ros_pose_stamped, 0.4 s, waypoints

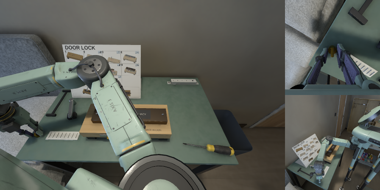R 247 575 29, 0 0 -100, 81 -59 0, 26. Base. Head 22 48. Camera 229 29 533, 62 25 -74, 37 -93 0
pose: {position: {x: 0.2465, y: 0.5749, z: 0.0293}, orientation: {x: -0.892, y: -0.452, z: 0.000, w: 0.001}}
gripper: {position: 0.0263}
base: {forward: 0.0000, left: 0.0000, turn_left: 0.000}
head: {pan: 0.383, tilt: 0.839}

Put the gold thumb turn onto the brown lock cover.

pose: {position: {x: 0.2467, y: 0.5749, z: 0.0295}, orientation: {x: -0.892, y: -0.452, z: 0.000, w: 0.001}}
gripper: {position: 0.0004}
base: {forward: -0.0001, left: -0.0001, turn_left: 0.000}
head: {pan: 0.380, tilt: 0.838}
